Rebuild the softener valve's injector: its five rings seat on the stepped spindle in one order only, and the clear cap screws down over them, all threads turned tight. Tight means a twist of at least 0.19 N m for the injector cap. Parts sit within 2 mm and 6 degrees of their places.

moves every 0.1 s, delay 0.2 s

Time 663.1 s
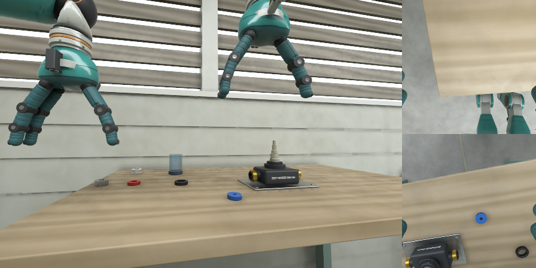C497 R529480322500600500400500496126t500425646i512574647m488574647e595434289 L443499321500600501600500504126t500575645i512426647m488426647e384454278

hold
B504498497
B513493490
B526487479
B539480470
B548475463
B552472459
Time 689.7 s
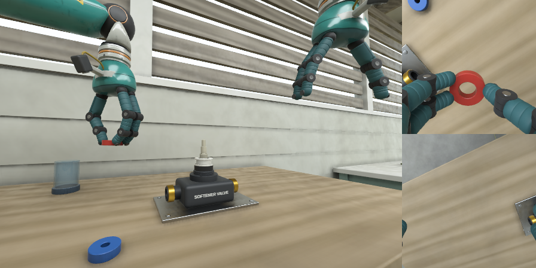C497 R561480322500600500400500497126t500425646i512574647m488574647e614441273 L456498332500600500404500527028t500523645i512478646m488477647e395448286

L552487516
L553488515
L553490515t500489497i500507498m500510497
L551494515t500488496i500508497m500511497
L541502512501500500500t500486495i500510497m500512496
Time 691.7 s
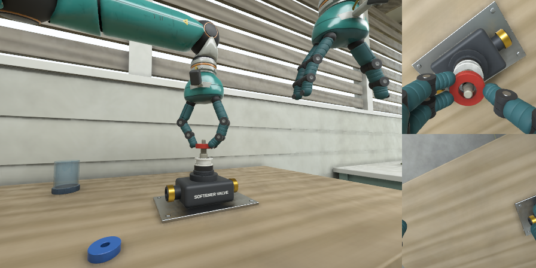C497 R561480322500600500400500497126t500425646i512574647m488574647e614441273 L499502340500600500404500527028t500523645i512478646m488477646e436450301

L500507501
L500506500
L500504500
hold
hold
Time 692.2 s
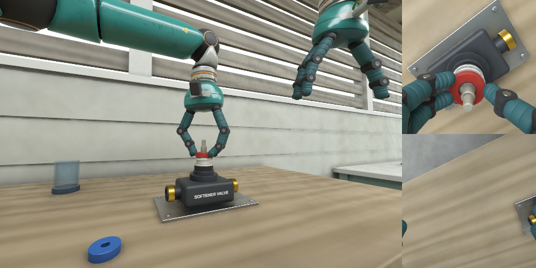C497 R561480322500600500400500497126t500425646i512574647m488574647e614441273 L499506340500600500404500527028t500523645i512478646m488477646e436452302

hold
Lt500495499i500503499m500504499
Lt500499500i500501500m500501500
Lt500502500i500499500m500499500
Lt500503500i500497500m500497500
hold
Lm500498500
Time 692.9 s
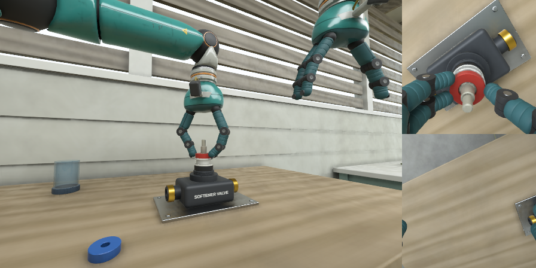C497 R561480322500600500400500497126t500425646i512574647m488574647e614441273 L499506340500600500404500527031t500525645i512478646m488476646e436452302

Lt500501500i500498500
Lt500501500i500498500
L500491500t500506500i500494500m500495500
L499475500
L488468496
L470473491
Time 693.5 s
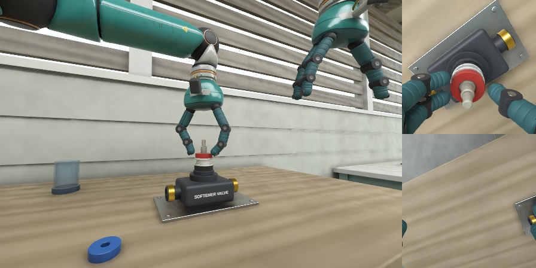C497 R561480322500600500400500497126t500425646i512574647m488574647e614441273 L499504340500600500404500527041t500530645i512472646m488471646e436451302

L455484487
L448492486e450492486
L446499485
L447502485
L447505485
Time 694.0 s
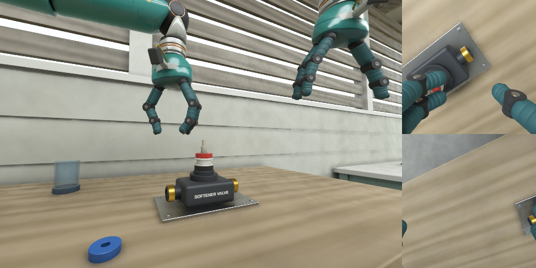C497 R561480322500600500400500497126t500425646i512574647m488574647e614441273 L479494335500600501404500527046t500533645i512469646m488469646e419445297

L447506485
L447507485499500500500
L448507485
L448508486
L448509486e465506466
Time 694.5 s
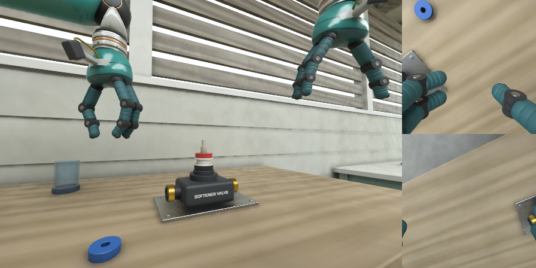C497 R561480322500600500400500497126t500425646i512574647m488574647e614441273 L451496327500600501404500527046t500533645i512469646m488469646e393447284

L447510485e468504463
L447511485
L448511486
L448511486
L449512485
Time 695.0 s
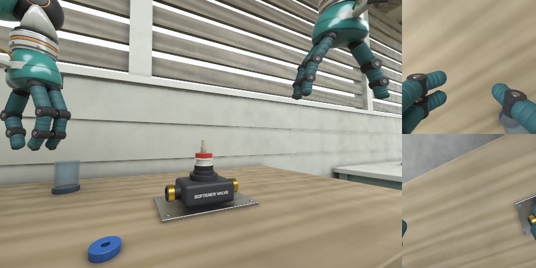C497 R561480322500600500400500497126t500425646i512574647m488574647e614441273 L422502319500600500404500527046t500533645i512469646m488469646e375451265

L448513485
L448513486
L449514486
L449515486500500500500
L450516486
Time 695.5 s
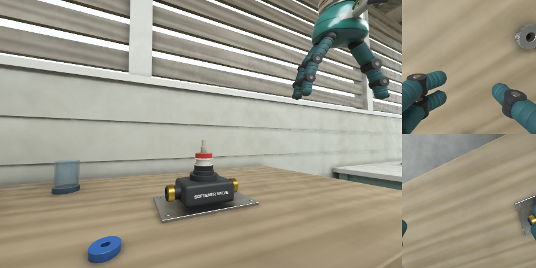C497 R561480322500600500400500497126t500425646i512574647m488574647e614441273 L395508311500600500404500527046t500533645i512469646m488469646e364455245

L456517487
L466517490
L479513494
L491506498
hold
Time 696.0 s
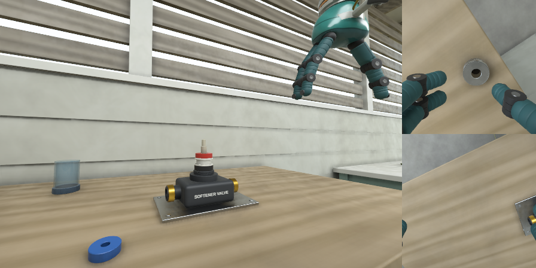C497 R561480322500600500400500497126t500425646i512574647m488574647e614441273 L372517305500600500404500527046t500533645i512469646m488469646e362456232

hold
L499513503
L497525505
L497527503
L499520501
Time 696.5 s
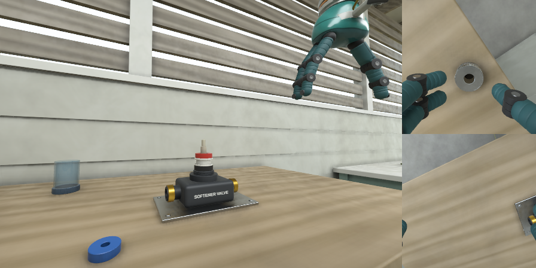C497 R561480322500600500400500497126t500425646i512574647m488574647e614441273 L370522305500600500404500527046t500533645i512469646m488469646e362456231

L500513500
L500508500
L500504500
hold
hold
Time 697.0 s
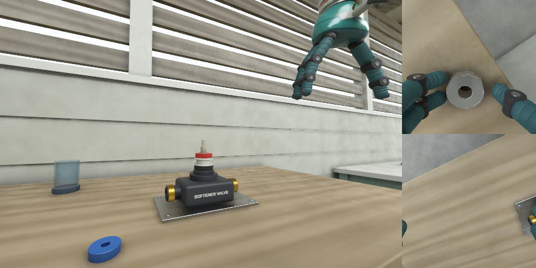C497 R561480322500600500400500497126t500425646i512574647m488574647e614441273 L370530306500600500404500527046t500533645i512469646m488469646e361457233

Lt500496500i500504500m500504500
Lt500488500i500512500m500512500
Lt500488500
Lt500496499i500503499m500503499
Lt500492497i500506498m500506498
Lt500486495i500510497m500511497
L502498500t500486495m500511497
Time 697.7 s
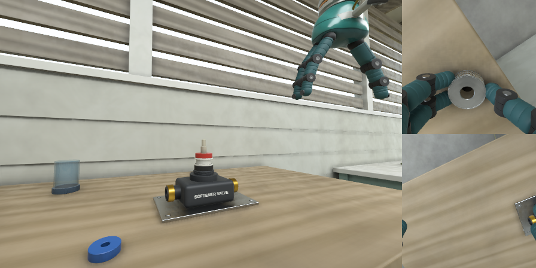C497 R561480322500600500400500497126t500425646i512574647m488574647e614441273 L370530306500600500404500527030t500524646i512477647m488477647e361457233

L509490503t500486496i500510498m500512497
L519481506t500486495i500510497
L532476510
L543475513
L548476515
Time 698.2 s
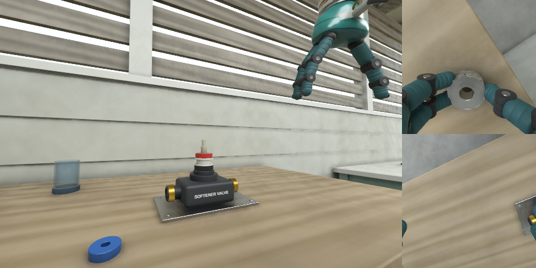C497 R561480322500600500400500497126t500425646i512574647m488574647e614441273 L374526307500600500404500527027t500522645i512478646m488477646e362457234

L549478515e508495529
L550480515
L550480516
L550482515
L550482515
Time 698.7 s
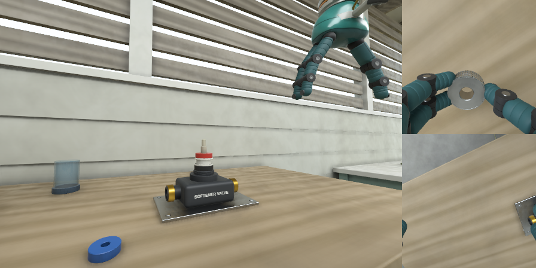C497 R561480322500600500400500497126t500425646i512574647m488574647e614441273 L399513315500600501404500527027t500522645i512479646m488477646e365455248

L551483516
L551484516e527489538
L551484516500500500500
L551484516
L552486515
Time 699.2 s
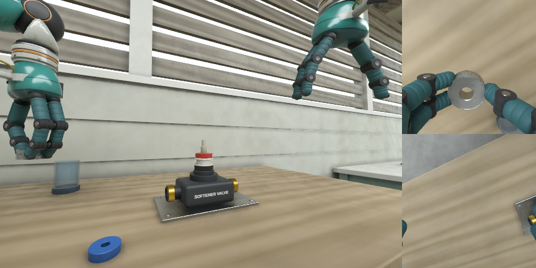C497 R561480322500600500400500497126t500425646i512574647m488574647e614441273 L426504323500600500404500527027t500522645i512479646m488477646e376451268

L552486515
L552487516
L552487516
L552488516e546490523
L552489516
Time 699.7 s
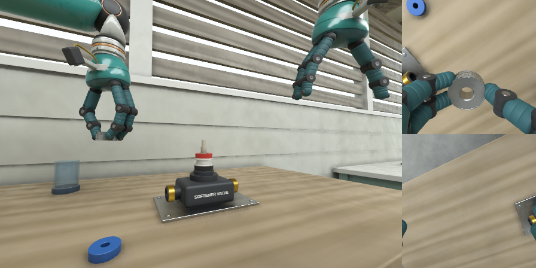C497 R561480322500600500400500497126t500425646i512574647m488574647e614441273 L454496331500600500404500527027t500522645i512479646m488477646e396447286

L552490516
L552491516
L552494516
L550497515
L540504512501500500500
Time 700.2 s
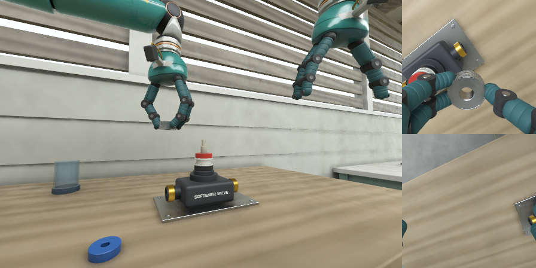C497 R561480322500600500400500497126t500425646i512574647m488574647e614441273 L482490340500600499404500527027t500522645i512479646m488477646e422444297

L527509508
L513508504
hold
hold
L500500500
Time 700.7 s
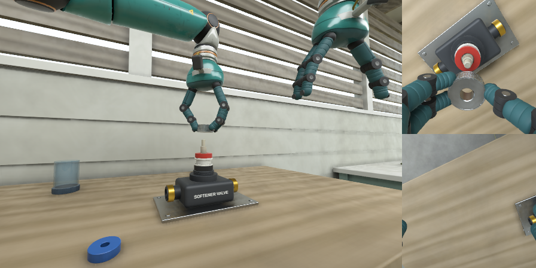C497 R561480322500600500400500497126t500425646i512574647m488574647e614441273 L500492345500600500404500527027t500522645i512479646m488477646e442446300

L500500499
L498500494
L496501489501500499500
L497505488
L498510491500500500500t500487496m500513496
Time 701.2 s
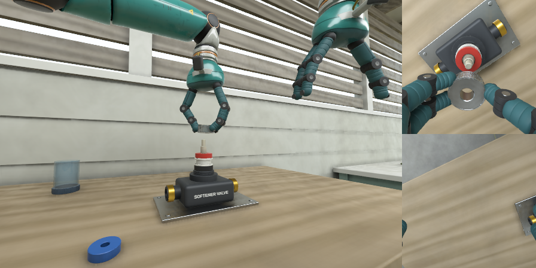C497 R561480322500600500400500497126t500425646i512574647m488574647e614441273 L500492344500600500404500527027t500522645i512479646m488477646e441446300

L499516496
L499519499
L499517500
L500513500
L500510500
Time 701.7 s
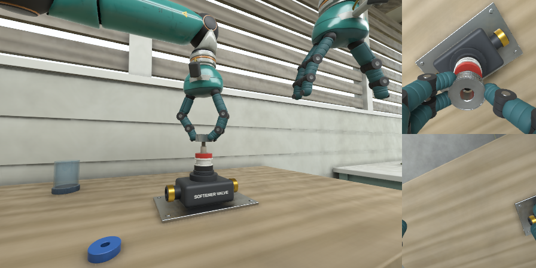C497 R561480322500600500400500497126t500425646i512574647m488574647e614441273 L499498340500600501404500527027t500522645i512479646m488477646e436448300

L500510500
L500506500
hold
L500501500
hold
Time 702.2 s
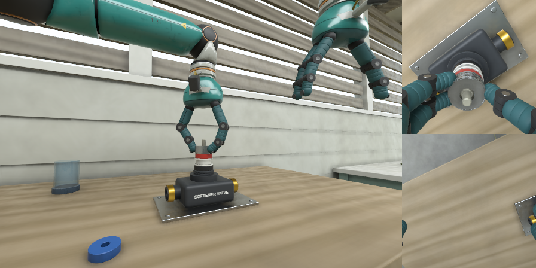C497 R561480322500600500400500497126t500425646i512574647m488574647e614441273 L499504340501600501404500527026t500522645i512479646m488478646e435450301

Lt500490497i500507498m500510497
Lt500497499i500502499m500503499
Lt500501500i500499500m500499500
Lt500502500i500498500m500498500
Lt500503500i500497500m500497500
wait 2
Lt500501500i500498500
L500497500t500504500i500495500m500496500
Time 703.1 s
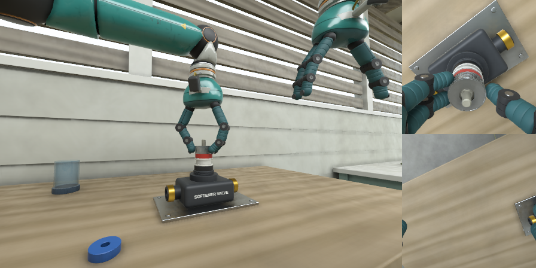C497 R561480322500600500400500497126t500425646i512574647m488574647e614441273 L499504340500600501404500527034t500526645i512476646m488474646e435450301

L500485500t500504500
L498474497499501500500t500504500i500496501
L489475485499504501500
L480484472500507501500
L473497464500509500500
L472509462499509499500
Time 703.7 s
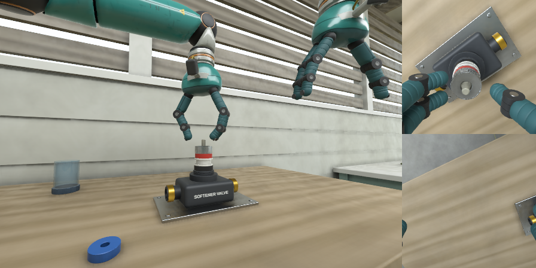C497 R561480322500600500400500497126t500425646i512574647m488574647e614441273 L497496337500600500404500529043t500531645i512470647m488470646e433446300

L472517462499509500500
L474521463499510500500
L475523465499510500500e467505489
L475525466499509500500
L476527467499509500500
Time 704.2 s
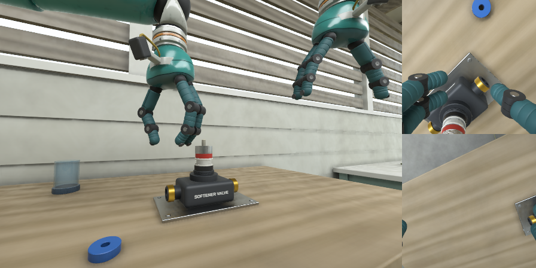C497 R561480322500600500400500497126t500425646i512574647m488574647e614441273 L483501318500600501411500545044t500531645i512470647m488470646e412446295

L478529470499509500500
L483526477499509500500
L489521485499509500500
L495513493
L499505498500502500500
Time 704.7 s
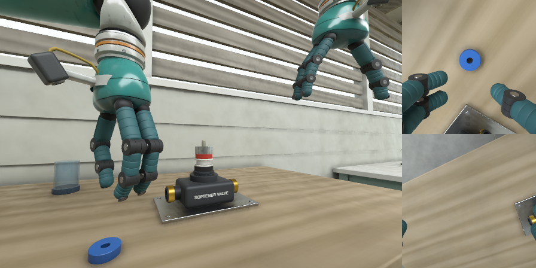C497 R561481322500600500400500497126t500425646i512574647m488574647e614441273 L471515302500600500420500560044t500531645i512470647m488470646e398451289

hold
hold
L499507501
L498514502
L498518502
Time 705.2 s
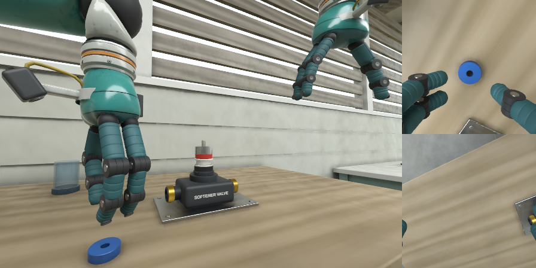C497 R561481322500600500400500497126t500425646i512574647m488574647e614441273 L470518300500600500423500564044t500531645i512470647m488470646e396453289

L499518501
L499518500
L499518500
L500513500
L500508500
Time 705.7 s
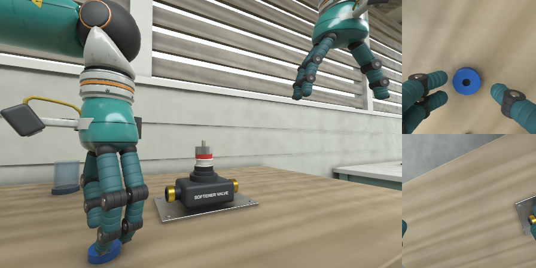C497 R561481322500600500400500497126t500425646i512574647m488574647e614441273 L469527301500600500423500564044t500531645i512470647m488470646e396458290

L500504500e502498500
L500502500
hold
Lt500496500i500504500m500503500
Lt500489500i500512500m500511500
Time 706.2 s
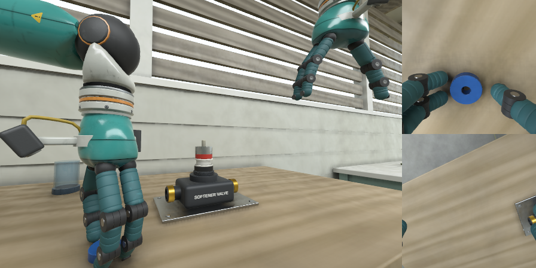C497 R561481322500600500400500497126t500425646i512574647m488574647e614441273 L469531301500600500423500564044t500531645i512470646m488470646e396459291

Lt500489500
Lt500497500i500502500m500502500
Lt500492497i500506498m500506498
Lt500487495i500509497m500510497
L500500500t500486495i500510497m500511497
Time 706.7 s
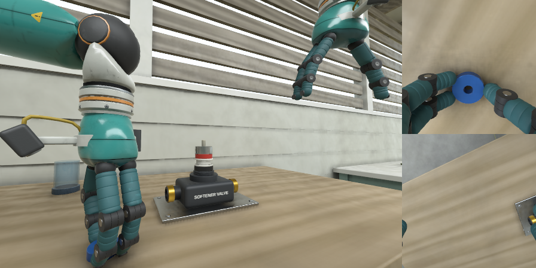C497 R561481322500600500400500497126t500425646i512574647m488574647e614441273 L469531301500600500423500564028t500523645i512479646m488478646e396459291

L500489501m500511497
L502476503t500488496m500511497
L506463507
L509456512
L513455518
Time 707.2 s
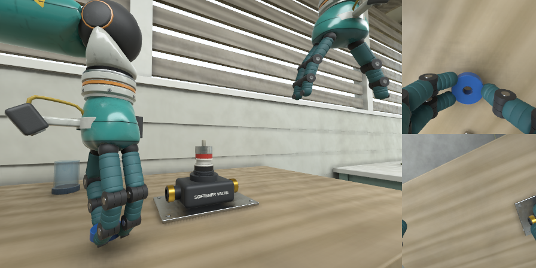C497 R561480322500600500400500497126t500425646i512574647m488574647e614441273 L470524302500600500423500564024t500521644i512480646m488479646e396457290

L517458522
L521463527
L524467531
L526472533
L527475535e538489510
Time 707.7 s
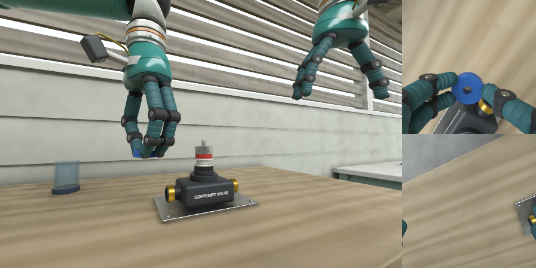C497 R561480322500600500400500497126t500425646i512574647m488574647e614441273 L478502313500600500423501564024t500521644i512480646m488479646e405448292

L528480537
L529484539
L529491539
L529496538
L522503530
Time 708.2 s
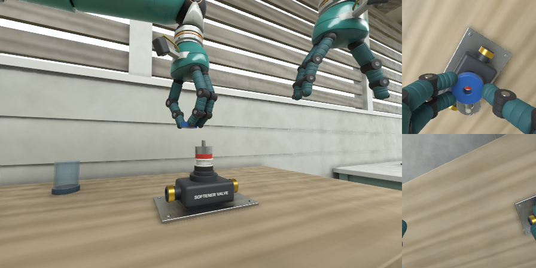C497 R561481322500600500400500497126t500425646i512574647m488574647e614441273 L493490332500600499423501564024t500521644i512480646m488479646e426444298

L515509520
L506508510
hold
L500500500501500500500
hold
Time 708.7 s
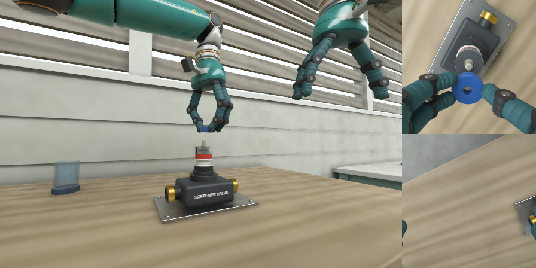C497 R561481322500600500400500497126t500425646i512574647m488574647e614441273 L502492344500600499423501564024t500521644i512480646m488479646e443447300

hold
L497501496
L493502493
L493505492
L495508494
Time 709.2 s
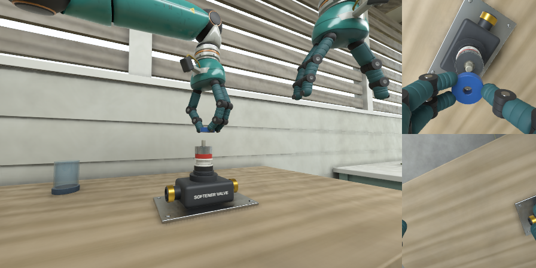C497 R561481322500600500400500497126t500425646i512574647m488574647e614441273 L501492342500600500423500564024t500521644i512480646m488479646e442447300

L497509497
L499508499
L500508500
L500508500m500512496
L500509500
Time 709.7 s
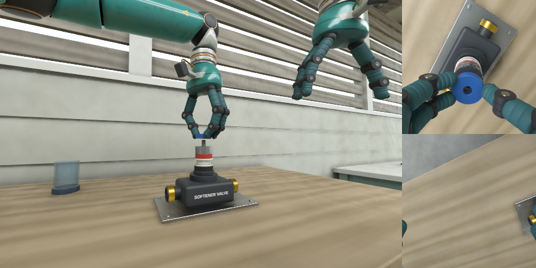C497 R561481322500600500400500497126t500425646i512574647m488574647e614441273 L499496340500600500423500564024t500521644i512480646m488479646e437448300

L500508500
L500506500
hold
hold
hold
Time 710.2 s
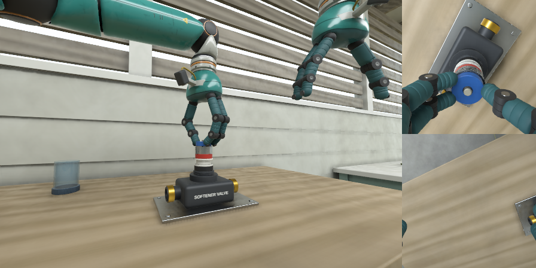C497 R561481322500600500400500497126t500425646i512574647m488574647e614441273 L499500340500600500423500564024t500521644i512481646m488479646e436450301

Lt500494499i500504499m500506499
Lt500499500i500501500m500501500
Lt500501500i500498500m500498500
Lt500502500i500497500m500497500
Lt500502500i500497500m500497500
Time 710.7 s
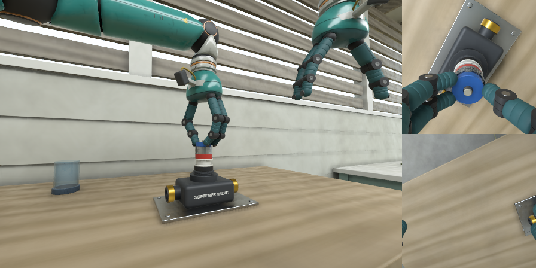C497 R561481322500600500400500497126t500425646i512574647m488574647e614441273 L499500340500600500423500564026t500523645i512480646m488479646e436450301

hold
Li500497500
Lt500502500i500497500m500498500
L498492501t500509500i500491500m500492500
L493479502t500517500i500484500m500484500
L481472504500498500500
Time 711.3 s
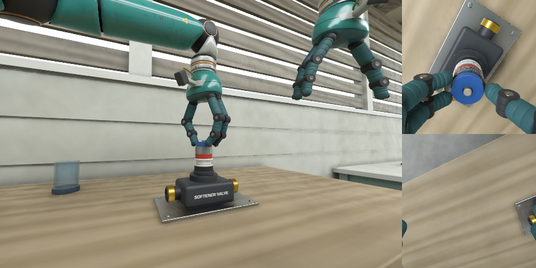C497 R561481322500600500400500497126t500425646i512574647m488574647e614441273 L499500340500600500423500564034t500526645i512475646m488474646e436450301

L466475507500495500500t500509500i500491500m500491500
L455483510500493500500
L451491511500492500500
L450497511500492501500
L450501511500492501500
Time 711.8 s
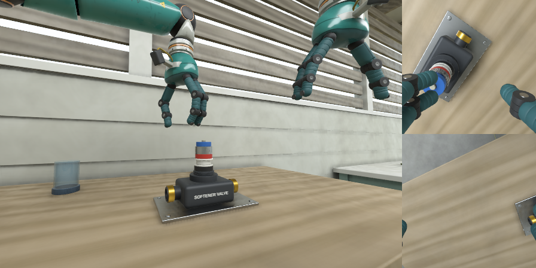C497 R561481322500600500400500497126t500425646i512574647m488574647e614441273 L483488344501600500418500558064t500542645i512460646m488460646e428445299

L449504511500492500500
L449506511500493500500
L449508511500493500500
L450508511500492500500
L451510511500492501500
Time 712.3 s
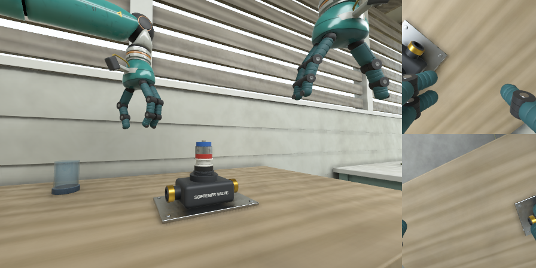C497 R561481322500600500400500497126t500425646i512574647m488574647e614441273 L456490350500600500411500546065t500542645i512460646m488460646e411447294

L451511511500492501500
L451513511500492500500e483506493
L451514511500492500500e485504492
L452515510500492500500e487506494
L453517510500493500500e489509496
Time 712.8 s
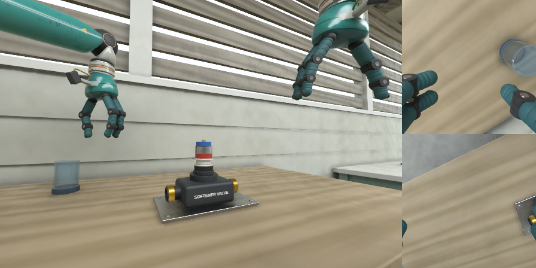C497 R561481322500600500400500497126t500425646i512574647m488574647e614441273 L430496356500600500405500532065t500542645i512460646m488460646e399451290

L459518509500493501500e492511498
L470518507500492501500
L482513504501494501500
L492506502501497500500
L499501500500499500500
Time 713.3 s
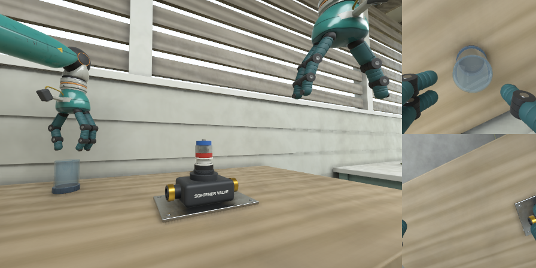C497 R561480322500600500400500497126t500425646i512574647m488574647e614441273 L409505360500600500402500518065t500542645i512460646m488460646e394455288

hold
L501500500
L500507499
L500519497
L500528497
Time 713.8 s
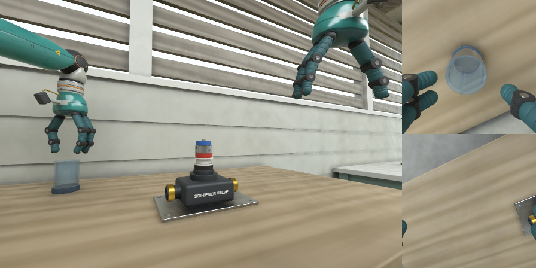C497 R561480322500600500400500497126t500425646i512574647m488574647e614441273 L408506361500600500401500517065t500542645i512460646m488460646e394456288

L500529498
L500522499
L500511500
hold
hold
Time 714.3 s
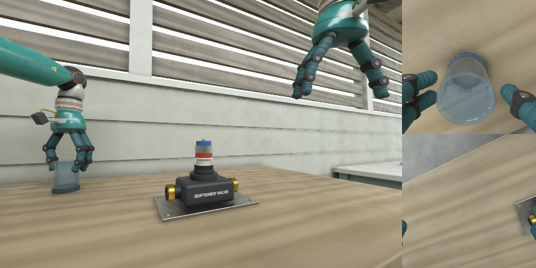C497 R561480322500600500400500497126t500425646i512574647m488574647e614441273 L408518360500600500401500517065t500542645i512460646m488460646e391461287

Lt500491500i500509500m500508500
Lt500488500i500512500m500512500
Lt500489500i500511500m500512500
Lt500496500i500503500m500503500
Lt500490498i500507499m500507499
Lt500482495i500513497m500513497
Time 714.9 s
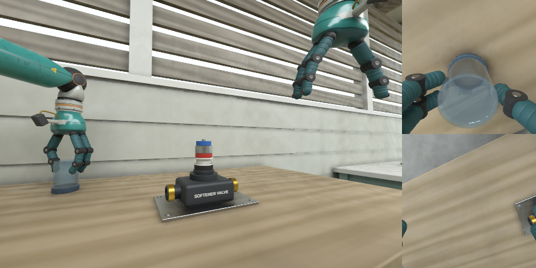C497 R561480322500600500400500497126t500425646i512574647m488574647e614441273 L408518360500600500401500517047t500533645i512469646m488468647e391461287

L503494499t500481495i500514497m500514497
L510484498t500480494i500516496m500517496
L521475496500499500500
L533471494500496500500
L541471492500494500500
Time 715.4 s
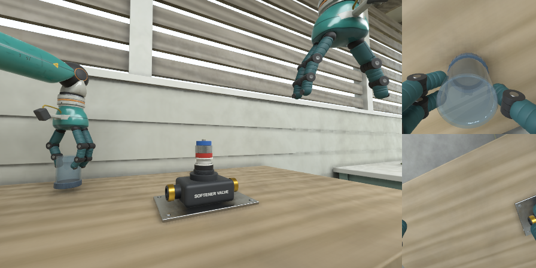C497 R561480322500600500400500497126t500425646i512574647m488574647e614441273 L411514359500600500401500516044t500531645i512469646m488469647e391460287

L545473491500493500500
L547474491500493500500
L547475491500493500500
L548477491499493500500
L548478490499493500500e526484509
